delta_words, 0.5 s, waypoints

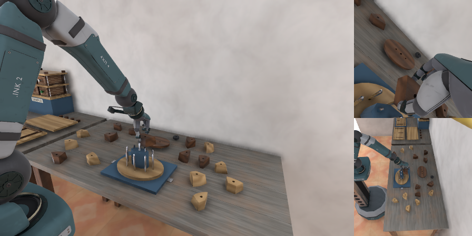R -141 363 754, 3 100 -1, 40 0 92, 29, tips 15 16 124, 15 76 125, 6 45 62. Base. Camera 514, 1 34 94, 100 -3 0

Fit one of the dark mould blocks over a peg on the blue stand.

R left 2 down 11 away 1 ccw 2 tipright 2 close 15t500517497i502483497m500499501 B500500500
